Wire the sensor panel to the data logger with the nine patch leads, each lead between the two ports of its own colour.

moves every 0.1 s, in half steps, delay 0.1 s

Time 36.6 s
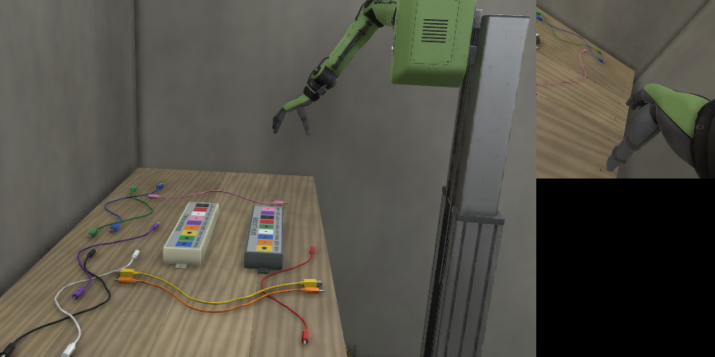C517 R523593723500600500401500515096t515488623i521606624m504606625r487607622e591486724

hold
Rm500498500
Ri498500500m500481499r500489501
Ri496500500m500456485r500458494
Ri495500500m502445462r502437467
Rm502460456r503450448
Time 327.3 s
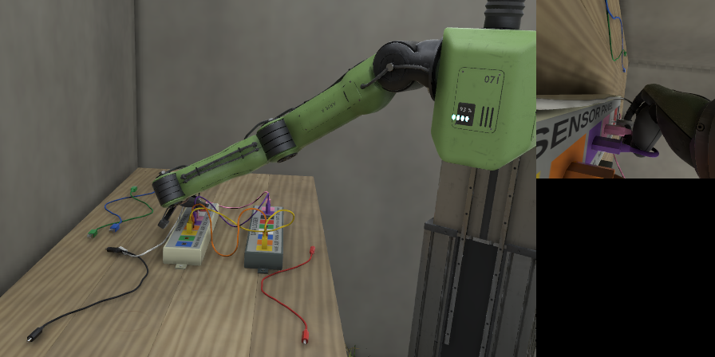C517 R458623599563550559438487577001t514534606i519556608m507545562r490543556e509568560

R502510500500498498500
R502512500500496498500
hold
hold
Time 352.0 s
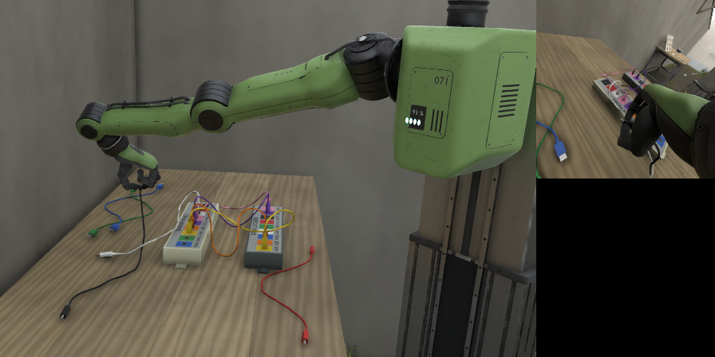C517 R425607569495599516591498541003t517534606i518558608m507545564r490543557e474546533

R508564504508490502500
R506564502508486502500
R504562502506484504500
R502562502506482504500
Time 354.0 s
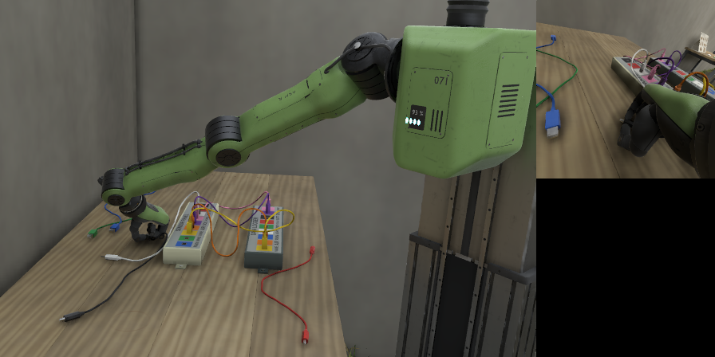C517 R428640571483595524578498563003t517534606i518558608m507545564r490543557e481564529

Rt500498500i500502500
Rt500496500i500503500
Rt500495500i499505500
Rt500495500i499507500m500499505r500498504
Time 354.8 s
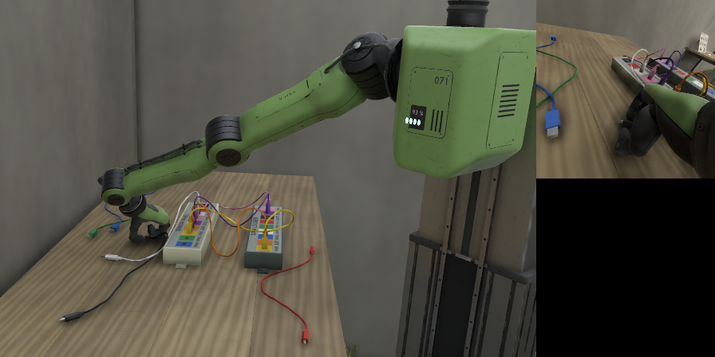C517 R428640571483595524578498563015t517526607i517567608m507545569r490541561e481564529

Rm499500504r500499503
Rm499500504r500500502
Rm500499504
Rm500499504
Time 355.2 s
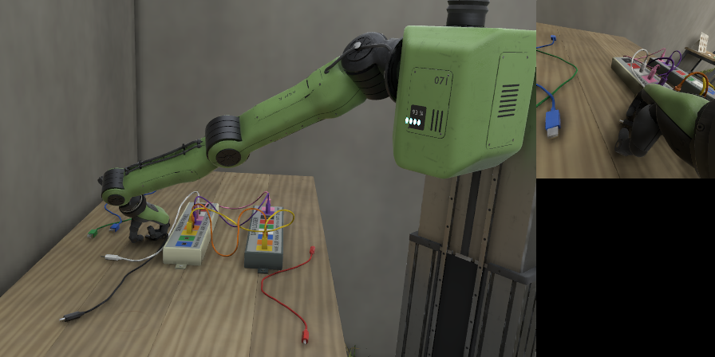C517 R428640571483595524578498563015t517526607i517567608m506544574r490540566e481564529

Ri500500499
R500496500
R502482496500506496500m500499501
R504466494498512494500
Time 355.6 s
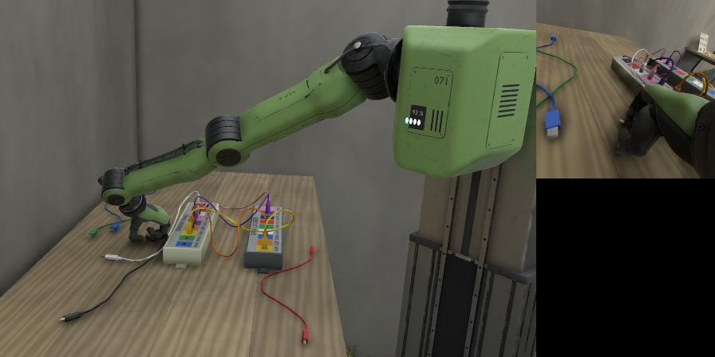C517 R428640571483595524578498563014t517526607i517568608m506543577r490540566e481564529

R504452492496518492500m501499499
R506436494496522492500
R504414496494526490500
R502396498492530492500m500501498
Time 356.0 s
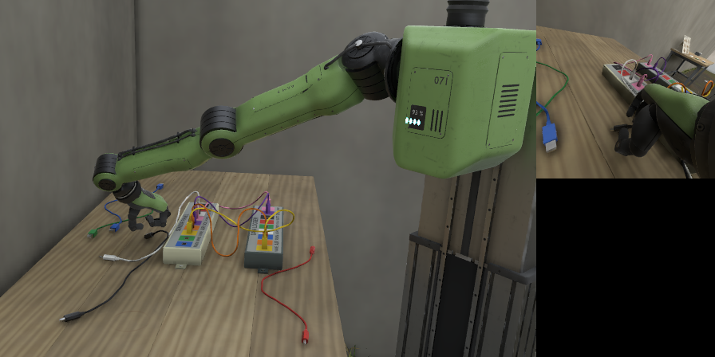C517 R429630570491597524585495553014t517526607i517568607m507542577r490540566e478558529

R498382504488530496500
R492378510486530502500
R480382524486528514500
R472400538492520522500
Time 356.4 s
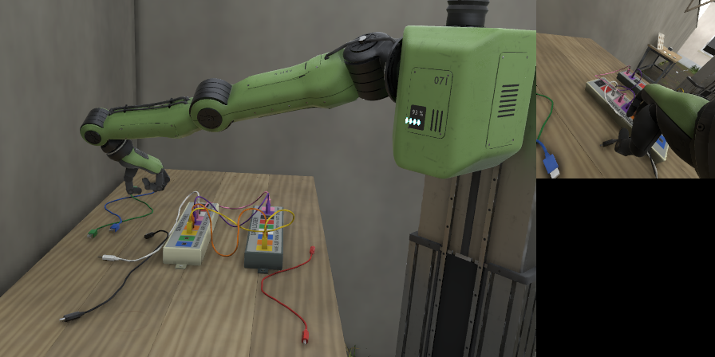C517 R428605570498599517594496533014t517526607i517568607m507543575r490540566e473543533

R466436548514500522500
R466470550536482518500
R470488546546472514500
R478490536546468510500
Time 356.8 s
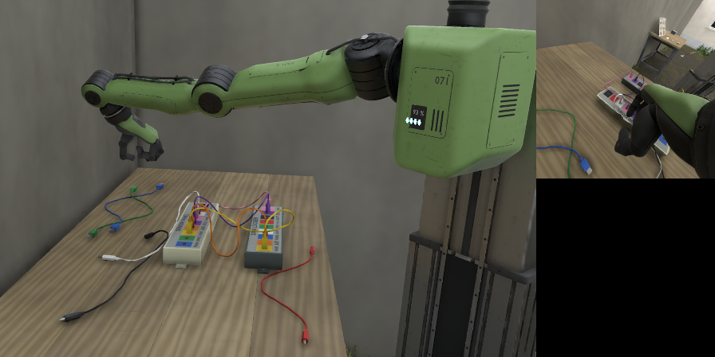C517 R421590581483595525595508531014t517526607i517568607m507543575r490540566e474540540

R486490522544464506500
R492492506540460504500
R498500488538456500500
R502508472532456498500
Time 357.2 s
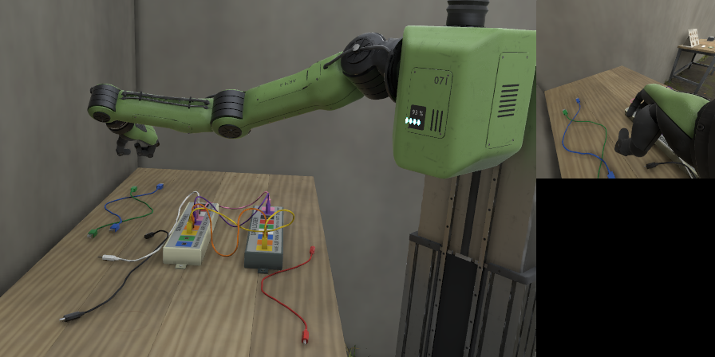C517 R417588587469582548582498557014t517526607i517568607m507543575r490540566e483553549

R504514456522460500500
R504516444514462502500
R508512442514456500500
R514506442516450500500
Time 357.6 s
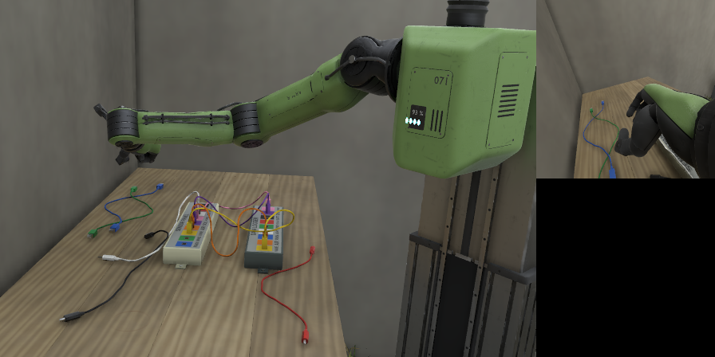C517 R417590578453573550561486578014t517526607i517568607m507543575r490540566e493560558

R523504438514454498500
R533502434510460498500
R534498442506470498500
R528498456504480496500
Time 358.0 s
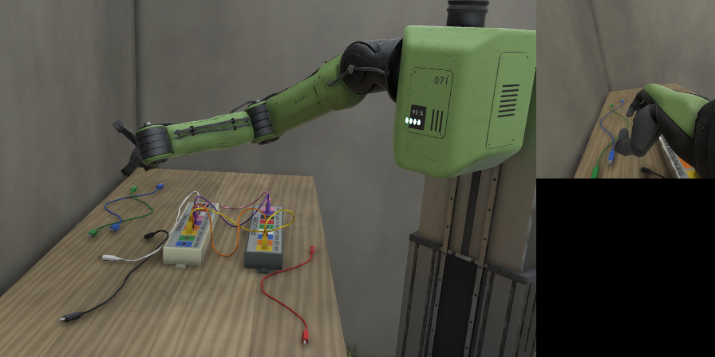C517 R421591565438568539531476592014t517526607i517568607m507543575r490540566e500559567

R516498478
hold
hold
hold
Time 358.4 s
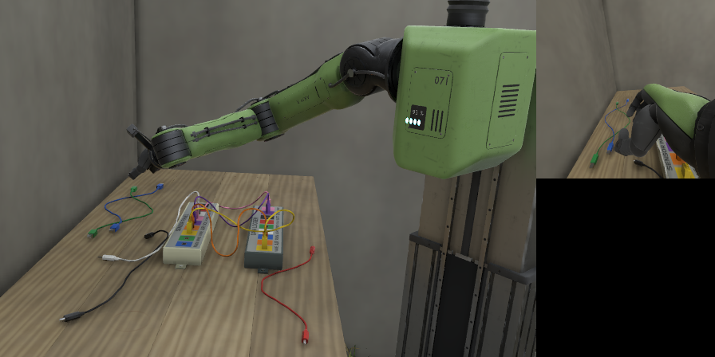C517 R425590559436569535522474594014t517526607i517568607m507543575r490540566e502558569

R500500498 B499500502
B492500512
B480500529
B469499541
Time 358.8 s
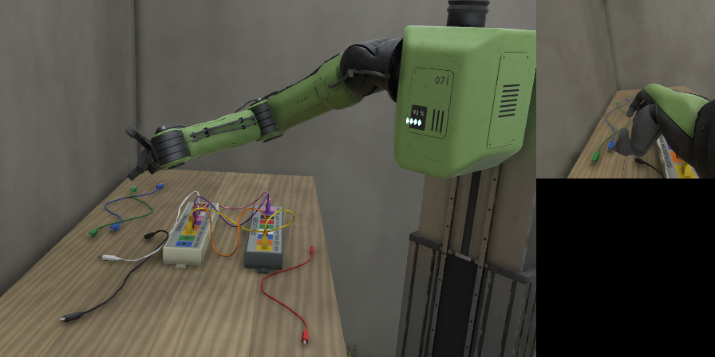C517 R424591555436569533520474594014t517526607i517568607m507543575r490540566e501558567

R506496502 B464499543
R504496502 B464499543
R498500500500498500500 B470500535
B482501520
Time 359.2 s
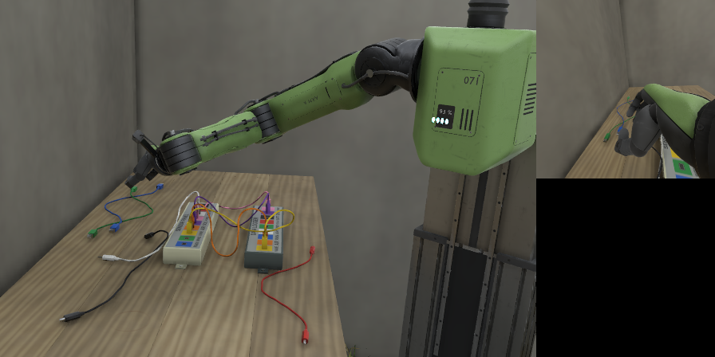C517 R427590539431569522505474596014t517526607i517568607m507543575r490540566e500558562

R496504498500500500500
hold
hold
hold
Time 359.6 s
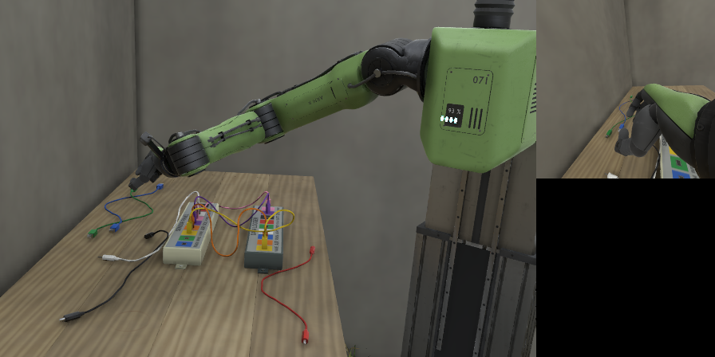C517 R428590537430569520502474597014t517526607i517568607m507543575r490540566e501558563

hold
hold
hold
hold
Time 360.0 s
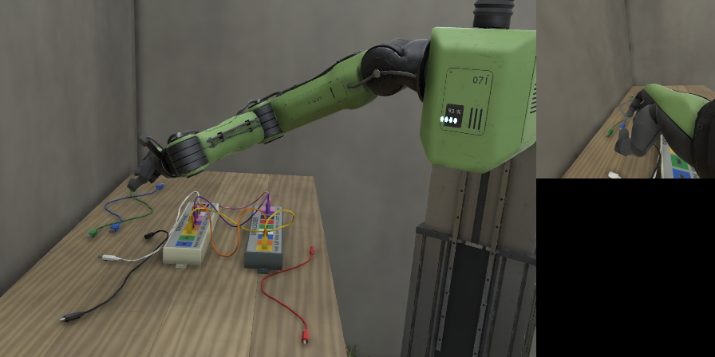C517 R428590536430569520502474597014t517526607i517568607m507543575r490540566e501558562

hold
hold
R500524504496506496500 B500500500
R498550508490510492500
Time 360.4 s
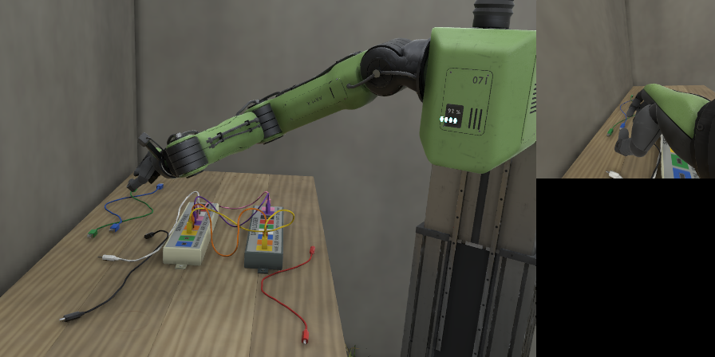C517 R428590536430569520502474597014t517526607i517568607m507543575r490540566e501558562

R498570506488512490500
R500576504486512488500
R502566502488510490500
R500548500492506492500
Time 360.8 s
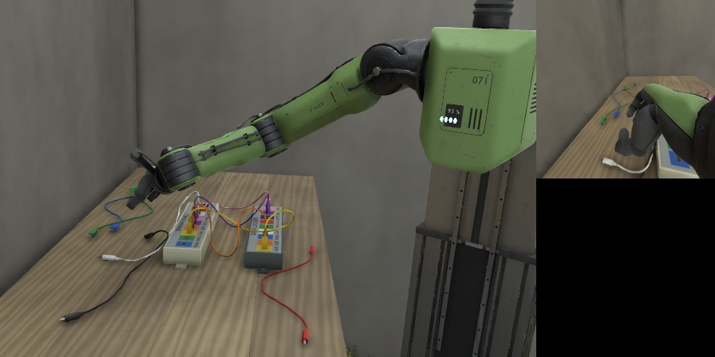C517 R428604538437575519508482598014t517526607i517568607m507543575r490540566e504567558

R500526498
hold
hold
hold
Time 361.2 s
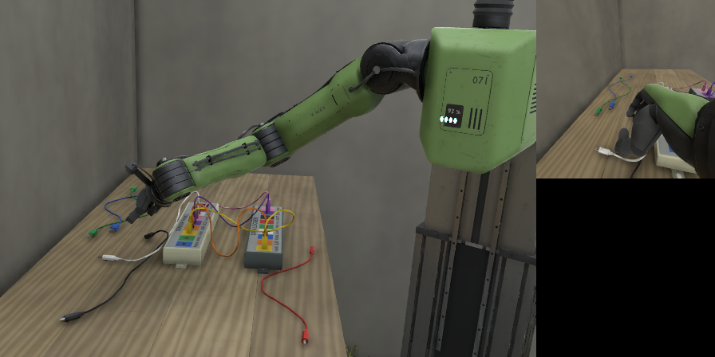C517 R428611537440578518510486598014t517526607i517568607m507543575r490540566e505570555

R490506502500502496500
R478512502498504490500
R472518500496506486500
R470520500496506486500
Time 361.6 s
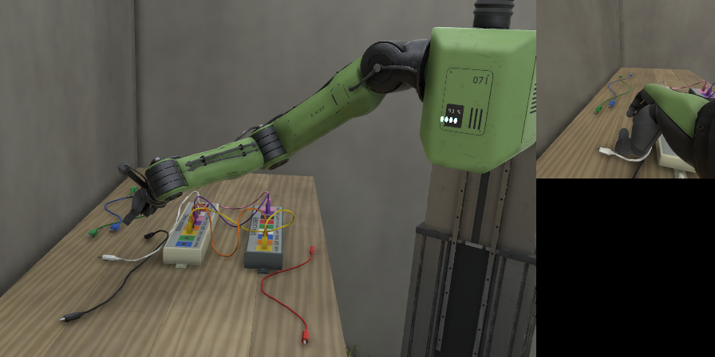C517 R425613538445581518512486598014t517526607i517568607m507543575r490540566e504571553

R472520502494506486500
R476522502494506488500
R478524500492506488500
R480530500492504488500
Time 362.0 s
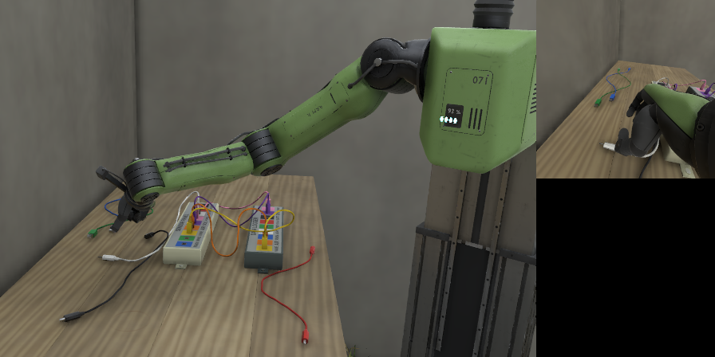C517 R419618538454587517515489598014t517526607i517568607m507543575r490540566e500572544

R482534500492502490500
R484538502492500492500
R486548502492498494500
R488554502492494498500
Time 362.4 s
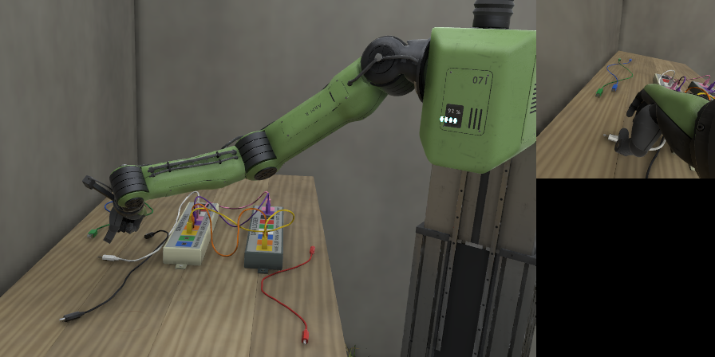C517 R416627538461592512516494599014t517526607i517568607m507543575r490540566e498573536

R492548500492492500500
R496540500494492500500
R498528500496494502500
R500522500498496502500
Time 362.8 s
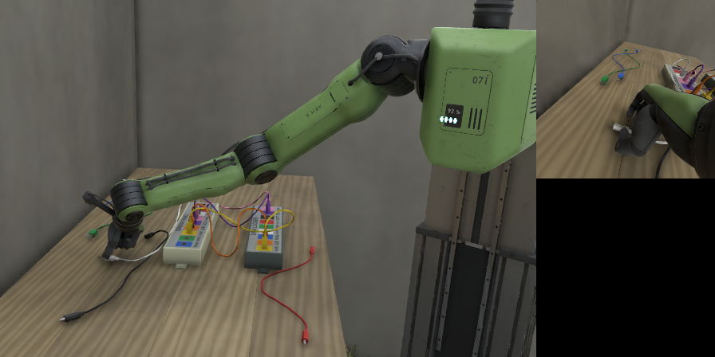C517 R414637538462592505511499599014t517526607i517568607m507543575r490540566e498574533

R502518500498496500500
R502516500
R500514498498498500500
R500512498498498500500
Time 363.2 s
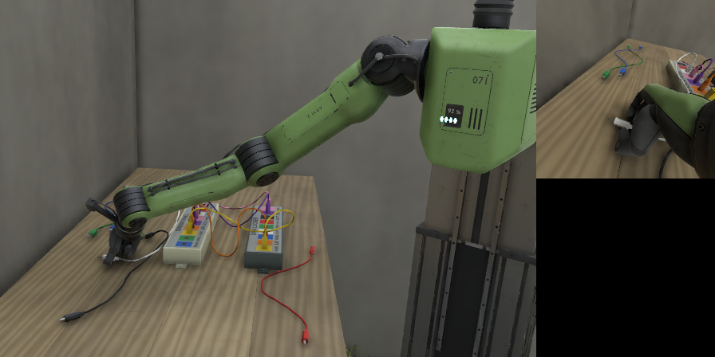C517 R414641538461592503508501600014t517526607i517568607m507543575r490540566e499575532

R500506500
hold
hold
Rt500505500i500496501
hold
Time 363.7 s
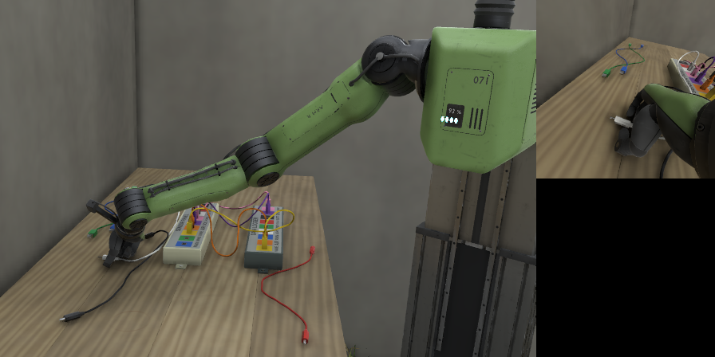C517 R414641538461592502507501600014t518526606i517567607m507543575r490540566e499575532

hold
Ri501495500
hold
Rt499502500i500496500
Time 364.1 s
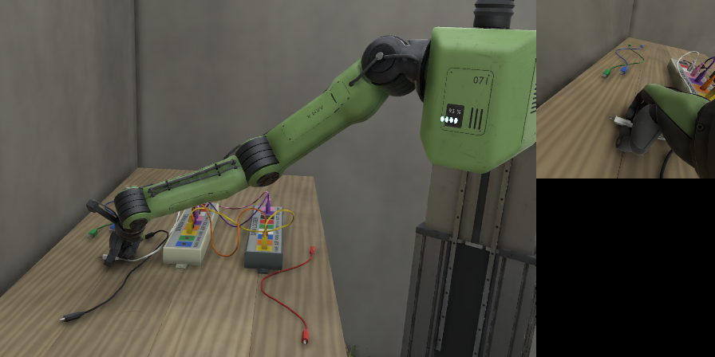C517 R414641538461592502508501600006t518531606i518562607m507543575r490540566e499575532

Ri500496501
R500504500t500503501i500496501
Ri500496501
Rt500500499i500499499m500500499
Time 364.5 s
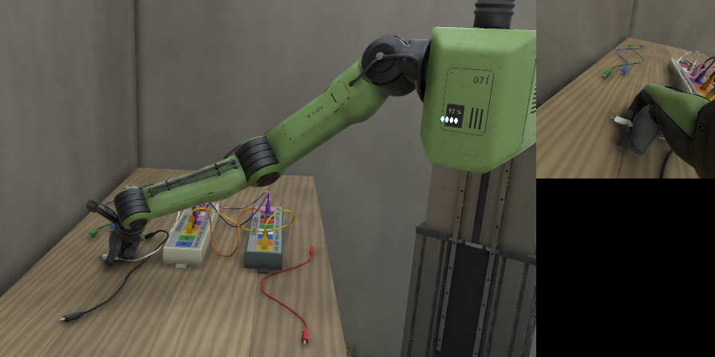C517 R414641538461592502508501600003t518533607i518558608m507543575r490540566e499575532

Rt501503498i501497498m500500497r500500498
Rt500506496i501494496r500500497
Rt501507497m500500497r500500497
Rt500507498i501493498m500500497r500500497
